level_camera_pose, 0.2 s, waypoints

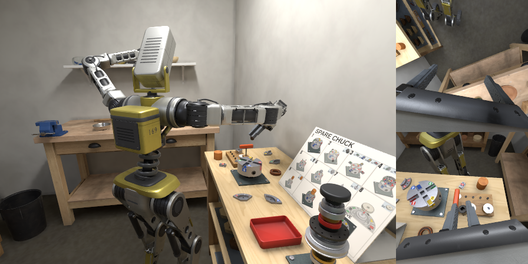R 291 341 1074, -70 70 -14, -35 -16 92, 19. L -327 98 1296, 0 100 0, -87 0 50, 110. Base. Camera 509, -1 28 96, 100 3 0
R573585519430570486465484592019 L418524574500600500413500550110 B500500500

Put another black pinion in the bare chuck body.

R570585517440575472436476573000
